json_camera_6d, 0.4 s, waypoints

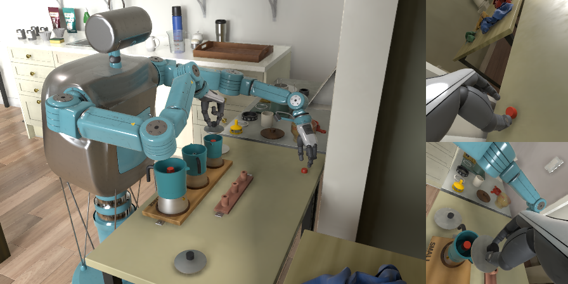R 2 -71 1370, 2 90 43, 84 -25 48, 7, tips 15 32 124, 15 64 125, 7 45 62. L 342 70 1425, 2 90 44, -34 -40 85, 22, tips 15 -21 124, 15 -73 126, 6 -43 74. Base. Camera 740, -2 -90 -44
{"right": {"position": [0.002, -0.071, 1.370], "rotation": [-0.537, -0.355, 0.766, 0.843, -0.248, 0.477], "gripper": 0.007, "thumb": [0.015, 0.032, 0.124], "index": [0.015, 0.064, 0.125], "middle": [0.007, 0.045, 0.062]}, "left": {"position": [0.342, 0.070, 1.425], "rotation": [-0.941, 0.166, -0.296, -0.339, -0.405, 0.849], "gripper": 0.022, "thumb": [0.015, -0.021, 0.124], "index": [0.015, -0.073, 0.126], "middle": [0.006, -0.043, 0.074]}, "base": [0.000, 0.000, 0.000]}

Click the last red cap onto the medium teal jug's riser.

{"right": {"position": [-0.002, -0.057, 1.417], "rotation": [-0.566, -0.348, 0.747, 0.824, -0.266, 0.500], "gripper": 0.000, "thumb": [0.015, 0.041, 0.121], "index": [0.017, 0.054, 0.122], "middle": [0.007, 0.045, 0.062]}, "left": {"position": [0.342, 0.070, 1.425], "rotation": [-0.941, 0.166, -0.296, -0.339, -0.404, 0.850], "gripper": 0.023, "thumb": [0.015, -0.022, 0.125], "index": [0.015, -0.072, 0.125], "middle": [0.007, -0.043, 0.074]}, "base": [0.000, 0.000, 0.000]}
